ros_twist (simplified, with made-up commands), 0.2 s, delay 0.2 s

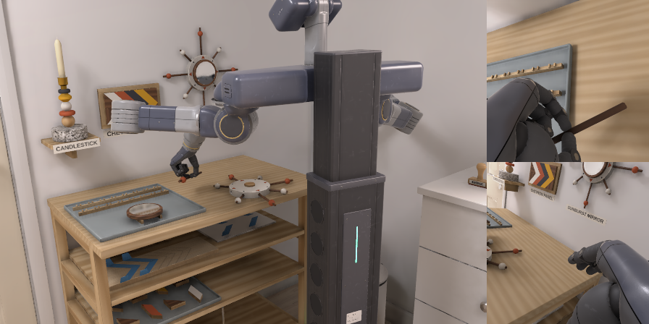R 545 -375 183, -7 59 -80, 64 65 42, 96, tips 15 -12 123, 21 106 124, 4 106 125, -13 107 122, -28 104 102. L 483 243 69, -3 -20 -98, -74 -65 15, 0, tips 18 -37 106, 19 -54 108, 7 -45 63, -10 -43 56, -22 -42 51. Base. Camera -1068 642 580, 90 -35 -27, -37 -93 -3

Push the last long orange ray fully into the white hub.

right_twist: {linear: {x: 0.000, y: 0.000, z: 0.000}, angular: {x: 0.00, y: 0.00, z: 0.00}}
right_gripper: {position: 0.096}
right_thumb: {thumb_x: 0.000, thumb_y: 0.000, thumb_z: 0.000}
right_index: {index_x: 0.000, index_y: 0.000, index_z: 0.000}
right_middle: {middle_x: 0.000, middle_y: 0.000, middle_z: 0.000}
right_ring: {ring_x: 0.000, ring_y: 0.000, ring_z: 0.000}
right_little: {little_x: 0.000, little_y: 0.000, little_z: 0.000}
left_twist: {linear: {x: -0.087, y: -0.093, z: -0.019}, angular: {x: 0.02, y: 0.00, z: -1.12}}
left_gripper: {position: 0.000}
left_thumb: {thumb_x: 0.000, thumb_y: 0.000, thumb_z: 0.000}
left_index: {index_x: 0.000, index_y: 0.000, index_z: 0.000}
left_middle: {middle_x: 0.000, middle_y: 0.000, middle_z: 0.000}
left_ring: {ring_x: 0.000, ring_y: 0.000, ring_z: 0.000}
left_little: {little_x: 0.000, little_y: 0.000, little_z: 0.000}
cmd_vel: {linear: {x: 0.000, y: 0.000}, angular: {z: 0.00}}
